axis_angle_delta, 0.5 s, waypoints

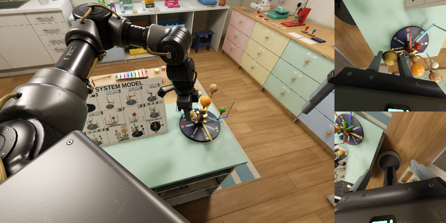R 441 -120 471, 0 0 -100, 0 -100 0, 110. L 494 210 220, 10 -21 -97, 92 40 1, 42. Base. Head 36 48. Camera 114 47 682, 54 39 -74, 59 -81 0

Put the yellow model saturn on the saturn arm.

right position: 0.0 0.0 0.0; rotation: 0.99 -0.15 -0.01 0.1
left position: 5.3 -10.7 -0.8; rotation: -0.81 -0.58 0.00 1.0; gripper: 3.2
base: 0.0 0.0 0.0
